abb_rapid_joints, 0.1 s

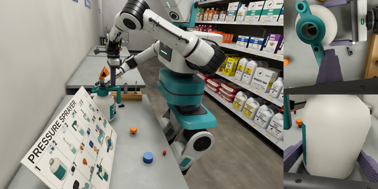R joints 51 35 -84 59 -23 67 -117, 456 -53 36, -14 96 -24, 99 14 0, 122. L joints 118 -9 -117 83 -56 65 88, 399 -95 187, 1 -1 -100, 17 -99 1, 0. Torso joints 337. Base. Camera 399 787 536, -17 -90 -41, -98 16 6
T_ROB_R: MoveAbsJ [50.8,35.0,-83.7,58.8,-23.4,66.6,-117.0], vmax, fine, tool0;
T_ROB_R: g_MoveTo 122.2;
T_ROB_L: MoveAbsJ [118.4,-8.9,-117.1,83.5,-55.8,65.2,87.6], vmax, fine, tool0;
T_ROB_L: g_MoveTo 0.0;
Set_torso [337.5];
Set_base [0.0,0.0,0.0];

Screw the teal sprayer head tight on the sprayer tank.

T_ROB_R: MoveAbsJ [50.7,35.0,-83.6,58.8,-23.4,66.5,-117.2], vmax, fine, tool0;
T_ROB_R: g_MoveTo 117.7;
T_ROB_L: MoveAbsJ [120.3,-6.7,-115.3,83.3,-54.1,68.5,85.8], vmax, fine, tool0;
T_ROB_L: g_MoveTo 40.0;
